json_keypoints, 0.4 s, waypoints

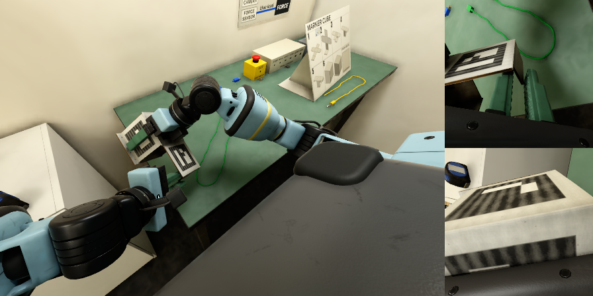R 564 -82 879, 36 72 -60, 36 -70 -62, 92. L 423 -95 860, 37 -69 -61, -59 33 -74, 14. Base. Camera 197 -48 1231, 50 -39 -77, -62 -78 0
{"right": {"points": [521.2, -168.1, 951.1, 544.0, -43.1, 913.8, 584.5, -121.3, 844.6]}, "left": {"points": [378.0, -12.0, 934.1, 412.8, -89.7, 847.8, 432.9, -101.1, 872.9]}, "base": [0.0, 0.0, 0.000]}

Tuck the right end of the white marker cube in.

{"right": {"points": [521.4, -168.3, 950.8, 545.0, -45.8, 911.1, 583.7, -118.9, 846.8]}, "left": {"points": [363.7, 15.2, 961.3, 393.2, -58.9, 868.0, 423.1, -76.9, 906.0]}, "base": [-0.1, 0.1, 0.000]}
